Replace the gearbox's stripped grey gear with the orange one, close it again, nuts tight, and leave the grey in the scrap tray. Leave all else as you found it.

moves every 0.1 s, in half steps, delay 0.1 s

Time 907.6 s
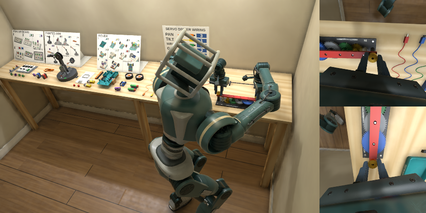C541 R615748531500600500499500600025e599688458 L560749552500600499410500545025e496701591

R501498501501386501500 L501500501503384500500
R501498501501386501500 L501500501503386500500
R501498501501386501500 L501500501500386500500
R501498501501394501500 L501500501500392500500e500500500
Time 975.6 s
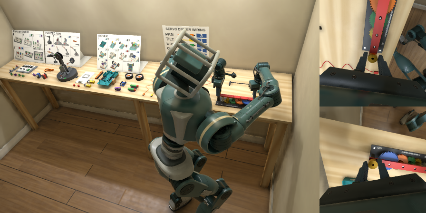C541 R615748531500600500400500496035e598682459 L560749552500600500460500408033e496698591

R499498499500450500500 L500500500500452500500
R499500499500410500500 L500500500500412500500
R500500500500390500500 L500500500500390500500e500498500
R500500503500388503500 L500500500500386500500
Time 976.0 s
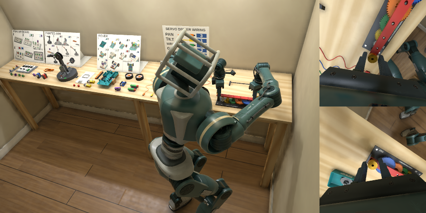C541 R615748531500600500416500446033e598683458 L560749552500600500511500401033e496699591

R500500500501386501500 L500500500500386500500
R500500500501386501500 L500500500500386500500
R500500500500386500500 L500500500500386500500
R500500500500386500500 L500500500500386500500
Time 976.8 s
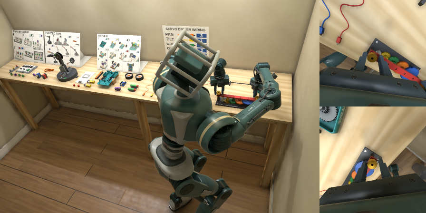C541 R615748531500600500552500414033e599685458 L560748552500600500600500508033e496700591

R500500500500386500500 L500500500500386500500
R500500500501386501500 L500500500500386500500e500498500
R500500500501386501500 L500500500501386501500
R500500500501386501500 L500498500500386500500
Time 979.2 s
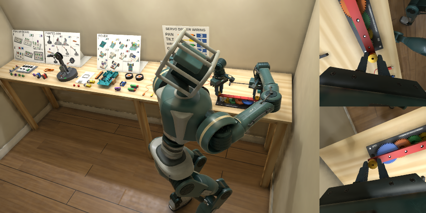C541 R615748531500600500412500548025e599689458 L560748552500600500418500442025e496703591

R500500500499588499500 L500500500500588500500
R500500500499610499500 L501500501500610500500
R501500499499614499500 L501500501500614500500e503492500
R501500499499614499500 L501500501500614500500
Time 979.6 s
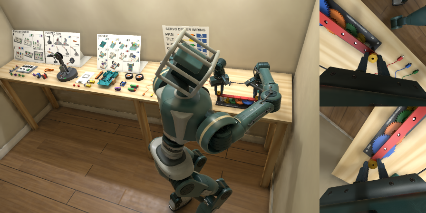C541 R615748531500600500456500590025e599689458 L560748552500600500400500501025e496703591

R501500499499614499500 L501500501500612500500
R501500499499614499500 L503500500500614500500
R501500499499614499500e499486504 L503500500500614500500
R501500499496614499500 L503500500500614500500e503492500
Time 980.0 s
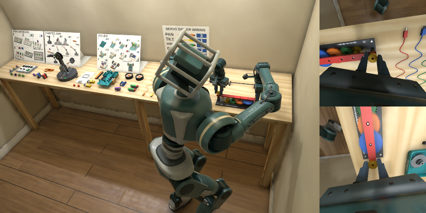C541 R615748531500600501536499593025e599688457 L560748552500600500432500574025e496702591

R501500499496616499500 L503500500500614500500
R501500499497614500500 L503500500500614500500
R500500497499614499500 L503500500500616500500
R500500497499614499500 L504500498500616500500
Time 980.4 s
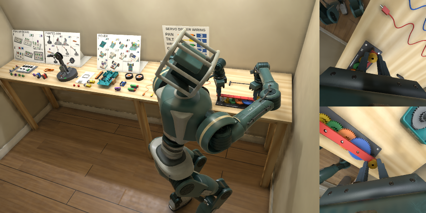C541 R615748531500600501596500528025e599686458 L560748553500600500518500598025e495701591

R500500497497616500500 L504500498501614501500e504492501
R500500497499616499500 L504500498500614500500
R500500497499614499500 L504500498500614500500
R500500497497614500500 L503500497500614500500
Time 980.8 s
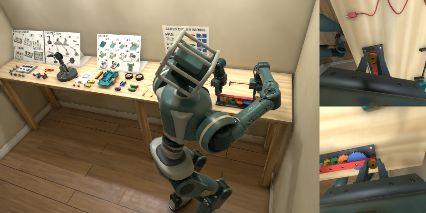C541 R615748531500600501586500449025e599685458 L560748553500600500584500554025e496700591

R500500497497614500500 L503500497500614500500
R500500497499614499500 L503500497499616501500
R500500497499614499500 L503500497499616501500e501492501
R500500497497614500500 L503500497499614501500
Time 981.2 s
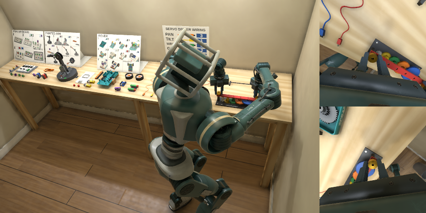C541 R615748531500600501531501405025e599685458 L560748553500600500599500485025e496700591

R500500497497614500500 L501500496500614500500
R499500499497614500500 L500500497499614501500
R499500499497614500500 L500500497499614501500
R499500499497614500500 L500500497499614501500
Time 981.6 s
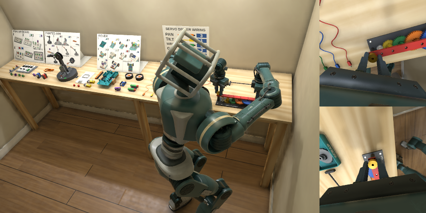C541 R615748531500600501443501418025e599683458 L560748553500600500548500412025e496699591

R499500499497614500500 L500500497499614501500e501490501
R499500499497614500500 L500500497499614501500
R500500500497606500500 L500500497500608500500
R500500500497568500500 L500500500500570500500
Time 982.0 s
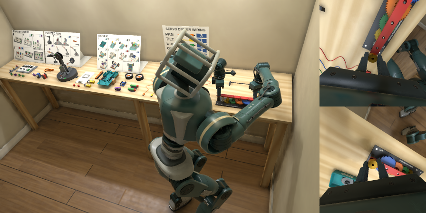C541 R615748531500600500401500484025e598682459 L560748552500600500470500405025e496698591

R500500500500528500500
R500500500500506500500 L500500500
hold
R500500500500498500510 L500500500500500500510
R500500500500498500508 L500500500500498500508
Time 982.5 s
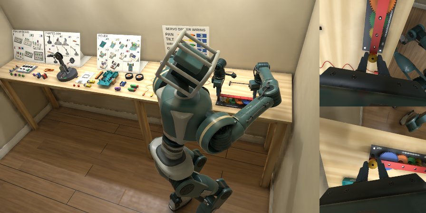C541 R615748531500600500400500496025e598682459 L560748552500600500459500409025e496698591

R500500500500488500500 L500500500500488500500
R500500500500452500500 L500500500500452500500
R500500500500412500500 L500500500500412500500
R501500499501390501500 L500500500500390500500
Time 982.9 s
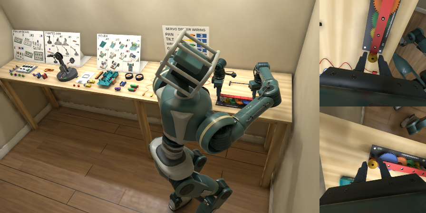C541 R615748531500600500402500482033e598682459 L560748552500600500472500404033e496698591

R500500500501386501500 L500500500500386500500
R500500500501386501500 L500500500500386500500e500498500
R499500501500386500500 L500500500500386500500
R500500500500386500500 L500500500500386500500
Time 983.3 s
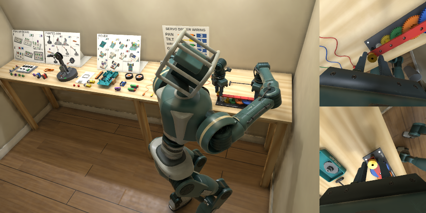C541 R615748531500600500445500417033e599684458 L560748552500600500550500413033e496699591

R500500500500384500500 L500500500500386500500
R500500500501386501500 L500500500501386499500
R500500500501386501500 L500500500501386499500e500498500
R500500500500386500500 L500500500500386500500
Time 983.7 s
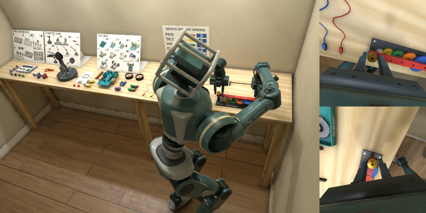C541 R615748531500600500523500403033e599685458 L560748552500600500597500477033e496700591

R500500500500386500500 L500500500500386500500
R500500500501386501500 L500500500500386500500
R500500500501386501500 L500500500500386500500
R500500500500386500500 L500500500500386500500
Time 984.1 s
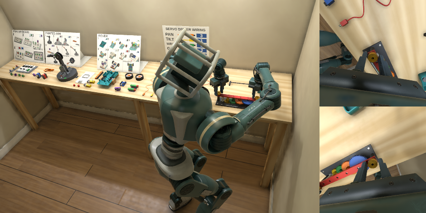C541 R615748531500600500587500451033e599686458 L560748552500600500583500555033e496700591

R499500501500386500500 L500502500500386500500e499496501
R500500500500386503500 L500500500500386500500
R500500500500386503500 L500498500500386500500
R500500500501386501500 L500500500500386500500
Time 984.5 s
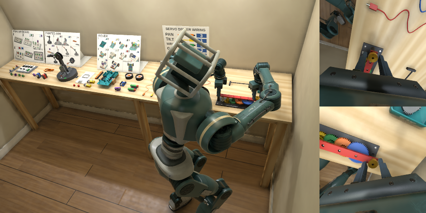C541 R615748531500600500595500530033e599687458 L560748552500600500516500599033e496700591

R500500500501386501500 L500500500500386500500
R501500499500386500500 L500500500500386500500
R500500500500386500500 L500500500500386500500
R499500501501386501500 L500502500500386500500e500500500
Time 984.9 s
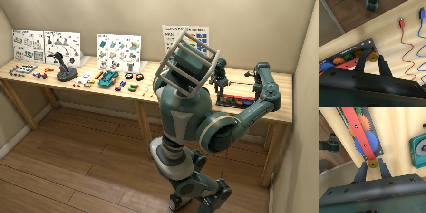C541 R615748531500600500543500590033e599688458 L560748552500600500439500579033e496702591

R500500500501386501500 L500500500500386500500
R501500499501386501500 L500498500501384499500
R500500500500386500500 L500500500500384500500
R500500500500386500500 L500500500500386500500
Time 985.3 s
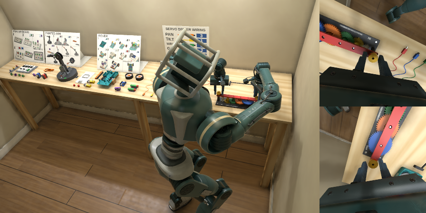C541 R615748531500600500464500593033e599689457 L560748552500600500400500509033e496702591

R500500500500392500500 L500500500500394500500
R500500500500430500500 L500500500500432500500e500498500
hold
L500500500500496500500
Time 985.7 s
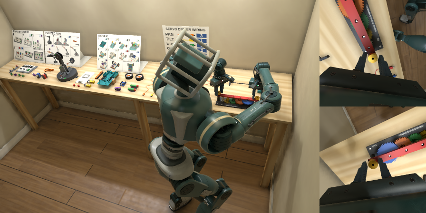C541 R615748531500600500412500548033e599689458 L560748552500600500418500443033e496704590

hold
hold
R500500500500502500483 L500500500500502500483
R500500500500512500500 L500500500500512500500
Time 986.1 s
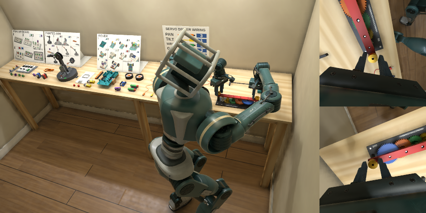C541 R615748531500600500412500547033e599689458 L560748552500600500419500442033e496703591

R500500500500548500500 L500500500500550500500
R500500500500588500500 L501500501500588500500
R500500500500610500500 L501500501500610500500
R501500499499614499500 L501500501500614500500
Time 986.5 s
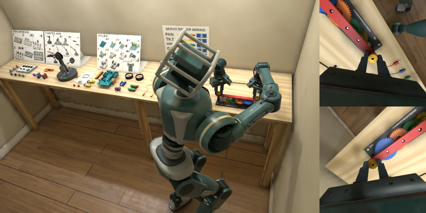C541 R615748531500600500447500585025e599689458 L560748552500600500400500491025e496703591

R501500499499614499500 L501500501500614500500e497492503
R501500499499614499500 L501500501500614500500
R501500499499616499500 L501500501500614500500
R501500499499616499500e499488501 L503500500500614500500
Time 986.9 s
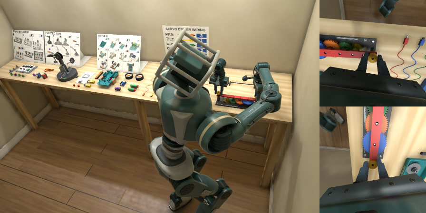C541 R615748531500600501516499599025e599689458 L560748552500600500419500558025e496702591

R501500499497614500500 L503500500500614500500
R501500499497614500500 L503500500500614500500e503492500
R503500497497614500500 L503500500499616501500
R501500496497614500500 L504500498499616501500
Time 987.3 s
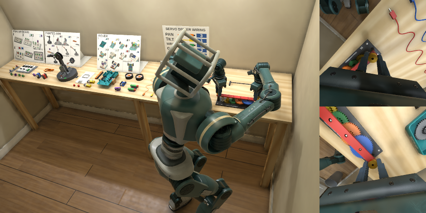C541 R615748531500600501583500555025e599687458 L559748552500600500487500599025e496701591

R501500496497614500500 L504500498500614500500
R500500497497614500500 L504500498499614499500
R500500497497614500500 L504500498499614499500e499492501
R500500497497616500500 L504500498499614499500
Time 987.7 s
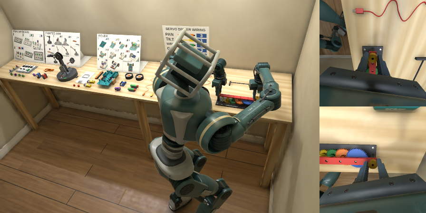C541 R615748531500600501597500478025e599686458 L560748553500600500564500577025e496701591

R500500497497616500500 L503500497497614500500
R500500497497614500500 L503500497497616500500
R500500497497614500500 L503500497499616501500
R500500497497614500500 L503500497499614501500
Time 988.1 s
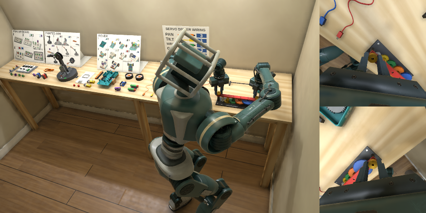C541 R615748531500600501550501413025e599685458 L560749553500600500600500506025e496700591

R500500497496614499500 L501500496499614501500e501492501
R500500497496614499500 L501500496500614500500
R499502499497614500500 L501500496500614500500
R499502499499614499500 L500500497499616501500
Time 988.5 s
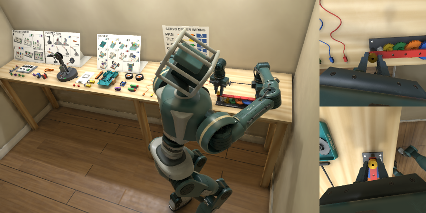C541 R615748531500600501470501404025e599684458 L560749553500600500573500431025e496699591

R499502499499614499500 L500500497499616501500
R499502499497614500500 L500500497499614501500
R499502499497614500500 L500500497499614501500e501490501
R500502500499606499500 L499500499499606501500
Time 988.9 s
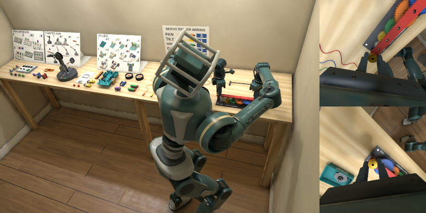C541 R615748531500600500410500456025e599683458 L560749552500600500499500400025e496699591

R500502500500570500500 L499500499500570500500
R500502500500528500500
L500500500
hold
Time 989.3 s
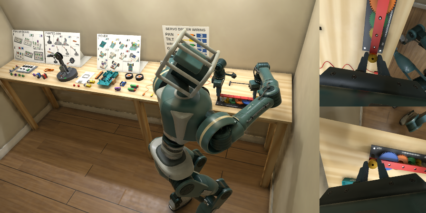C541 R615748531500600500400500496025e598683459 L560749552500600500459500409025e496698591

R500502500500498500510 L500500500500500500510
R500502500500498500508 L500500500500498500508
R500500500500488500500 L500500500500488500500
R500498500500450500500 L500500500500450500500
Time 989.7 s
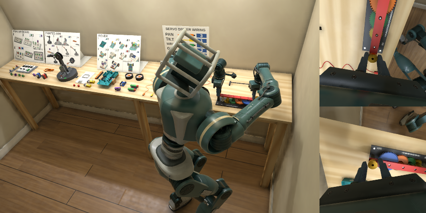C541 R615748531500600500400500495033e598683459 L560749552500600500460500408025e496698591

R500498500500412500500 L500500500500410500500
R500500500501390501500 L500500500500390500500
R500500500501386501500 L500500500500386500500
R500500500501386501500 L500500500500386500500
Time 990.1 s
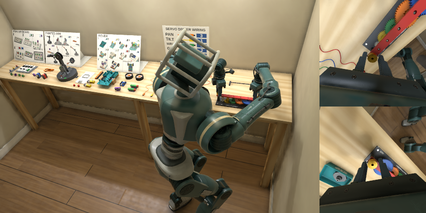C541 R615748531500600500422500437033e598684458 L560749552500600500521500402033e496699591

R500500500500386500500 L500500500500386500500e500498500
R500500500500386500500 L500500500500386500500
R500500500501386501500 L500500500501386499500
R501500501501386501500 L500500500500386500500
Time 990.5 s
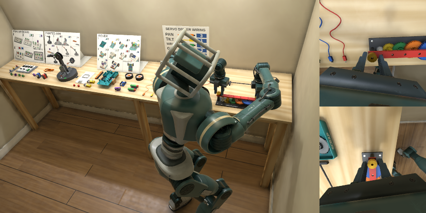C541 R615748531500600500493500400033e599685458 L560749552500600500586500449033e496699591

R501500501500386500500 L500500500500386500500
R499500501500386500500 L500500500500386500500
R499500499501386501500 L500500500500386500500e500498500
R501500499501386501500 L500500500500386500500
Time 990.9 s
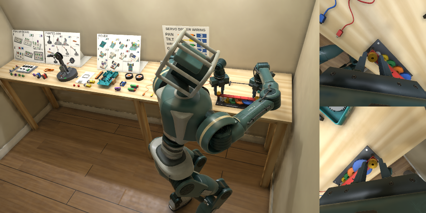C541 R615748531500600500568500427033e599686458 L560749552500600500596500528033e496701591

R500500500500386500500 L500500500500386500500
R499500501500386500500 L500500500500386500500
R500500500501386501500 L500500500500386500500
R501500499501386501500 L500500500501386501500e503500500
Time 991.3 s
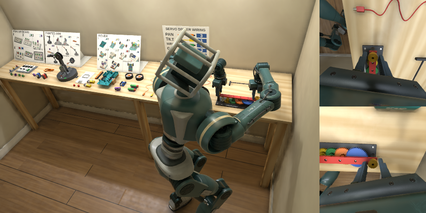C541 R615748531500600500600500500033e599687458 L560749552500600500545500589033e496701591

R500500500500386500500 L500500500500386500500
R499500501500386500500 L500500500500386500500
R499500501500386503500 L500500500500386500500
R500500500500386503500 L500500500500386500500
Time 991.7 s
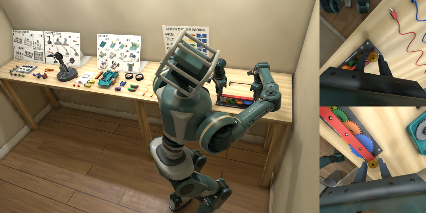C541 R615748531500600500569500573033e599688458 L560749552500600500466500594033e496702591

R501500499500386500500 L500500500500386500500e500500500
R500500500500386500500 L500500500500386500500
R500500500501386501500 L500500500501386499500
R500500500501386501500 L500502500500386500500
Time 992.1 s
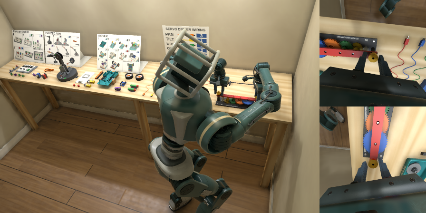C541 R615748531500600500484500599033e599689458 L560749552500600500404500529033e496703591

R500500500501386501500 L500500500500386500500
R500500500500386500500 L500500500500386500500e500498500
R500500500500392500500 L500500500500392500500
R500500500500430500500 L500500500500430500500
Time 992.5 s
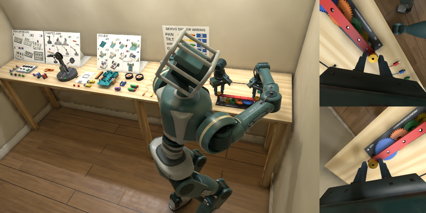C541 R615748531500600500418500557033e599689458 L560749552500600500413500451033e496703591

hold
R500500500500496500500
hold
R500500500500500500483 L500500500500500500483
R501500501500502500500 L500500500500502500500
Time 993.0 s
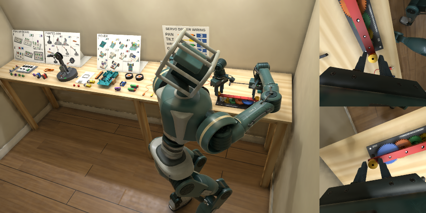C541 R615748531500600500411500546033e599689458 L560749552500600500419500441033e496703591

R501500501500512500500 L500500500500512500500
R501500501500550500500 L500500500500550500500
R501500501499590499500 L500500500500588500500
R501500501499610499500 L501500501500610500500
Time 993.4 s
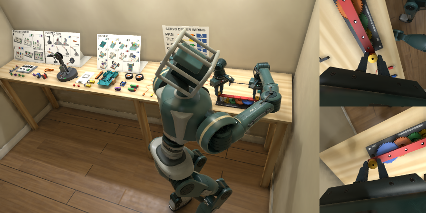C541 R615748531500600500424500565025e599689458 L560749552500600500408500462025e496703591

R503500500499614499500 L501500501500614500500
R503500500499614499500 L501500501500614500500e501488501
R501500499499614499500e500490500 L501500501500614500500
R501500499499616499500 L501500501500614500500
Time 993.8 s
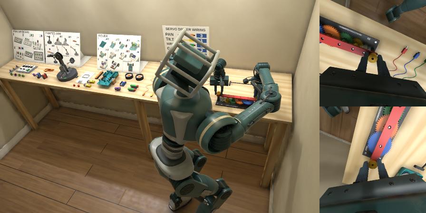C541 R615748531499600501495499600025e599688458 L560749552500600500409500541025e496702591

R501500499497616497500 L503500500500614500500
R501500499497614497500 L503500500500614500500
R503500497497614500500 L503500500500614500500
R501500499499614499500 L503500500500614500500
